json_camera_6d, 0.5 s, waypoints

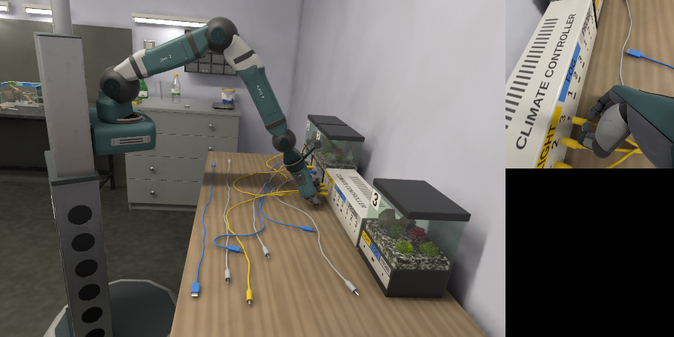R 226 91 1119, 58 40 71, -3 88 -47, 2, tips 18 33 107, 19 54 110, 7 46 62. Base. Camera 491, 8 -93 -35
{"arm": {"position": [0.226, 0.091, 1.119], "rotation": [0.813, -0.246, -0.528, -0.035, 0.885, -0.465], "gripper": 0.002, "thumb": [0.018, 0.033, 0.107], "index": [0.019, 0.054, 0.110], "middle": [0.007, 0.046, 0.062]}, "base": [0.000, 0.000, 0.000]}

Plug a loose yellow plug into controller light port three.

{"arm": {"position": [0.231, 0.090, 1.119], "rotation": [0.812, -0.247, -0.528, -0.032, 0.886, -0.463], "gripper": 0.000, "thumb": [0.020, 0.055, 0.092], "index": [0.025, 0.031, 0.089], "middle": [0.007, 0.045, 0.063]}, "base": [0.000, 0.000, 0.000]}
